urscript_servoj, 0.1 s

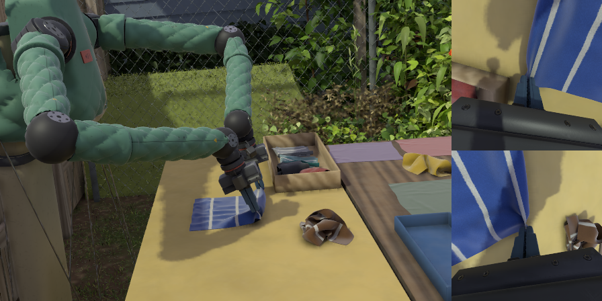R joints 43 68 -68 116 48 -64 -37, 682 -408 51, 36 0 -93, 93 -1 36, 2. L joints 83 6 -114 94 64 -67 7, 699 -189 43, 26 0 -96, -96 1 -26, 3. Torso joints 786. Base. Camera 716 -2038 679, -6 96 -27, 100 4 -8
servoj([0.7547, 1.1902, -1.1844, 2.0161, 0.8306, -1.1104, -0.6388]) # right
rq_move(251) # right
servoj([1.4571, 0.1127, -1.9901, 1.6437, 1.1140, -1.1695, 0.1292]) # left
rq_move(248) # left
set_torso([0.786])
set_base([0.000, 0.000, 0.0000])

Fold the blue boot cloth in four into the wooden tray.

servoj([0.7244, 1.2144, -1.1744, 2.0536, 0.7225, -1.0476, -0.5736]) # right
rq_move(255) # right
servoj([1.4729, 0.1070, -2.0096, 1.6705, 1.0496, -1.1777, 0.1882]) # left
rq_move(242) # left
set_base([0.000, 0.000, -0.0002])
